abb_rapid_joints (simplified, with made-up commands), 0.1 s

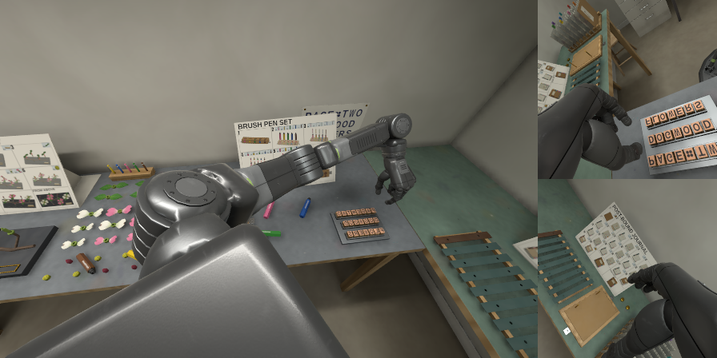R joints -7 119 22 99 108 -62 21, 446 -413 479, 0 0 -100, 100 0 0, 96, tips 15 -12 123, 21 106 124, 4 106 125, -13 107 122, -28 104 102. L joints 61 18 -34 48 76 -99 -86, 554 167 165, 0 0 -100, 23 97 0, 15, tips 15 -26 125, 15 -68 125, 6 -44 74, -10 -40 66, -22 -39 59. Torso joints 381. Base. Head 57 48. Camera 37 63 671, 36 55 -75, 83 -55 0
T_ROB_R: MoveAbsJ [-7.1,119.3,22.0,98.9,108.5,-62.4,21.0], v10, fine, tool0;
T_ROB_R: g_MoveTo 96.0;
T_ROB_R: Set_thumb [14.9,-12.0,123.1];
T_ROB_R: Set_index [21.1,105.6,124.2];
T_ROB_R: Set_middle [3.9,106.3,125.3];
T_ROB_R: Set_ring [-12.5,106.7,121.6];
T_ROB_R: Set_little [-28.2,104.4,102.2];
T_ROB_L: MoveAbsJ [61.0,17.9,-33.9,48.3,76.1,-99.3,-85.7], v10, fine, tool0;
T_ROB_L: g_MoveTo 15.1;
T_ROB_L: Set_thumb [14.9,-25.7,124.8];
T_ROB_L: Set_index [15.0,-67.7,125.4];
T_ROB_L: Set_middle [6.1,-43.9,73.6];
T_ROB_L: Set_ring [-9.8,-40.1,65.6];
T_ROB_L: Set_little [-21.5,-39.0,59.4];
Set_torso [381.0];
Set_base [0.0,0.0,0.0];
Set_head [56.6,48.4];

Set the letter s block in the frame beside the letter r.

T_ROB_R: MoveAbsJ [-6.8,119.2,22.0,99.1,108.4,-62.6,21.1], v20, fine, tool0;
T_ROB_L: MoveAbsJ [63.1,16.5,-34.3,43.1,75.3,-98.5,-88.2], v300, fine, tool0;
T_ROB_L: g_MoveTo 15.4;
T_ROB_L: Set_thumb [15.0,-25.8,124.8];
T_ROB_L: Set_index [14.9,-68.1,125.2];
T_ROB_L: Set_middle [6.0,-44.3,73.2];
T_ROB_L: Set_ring [-9.9,-39.8,65.5];
T_ROB_L: Set_little [-21.0,-39.3,59.5];
Set_base [-0.1,-0.1,0.0];
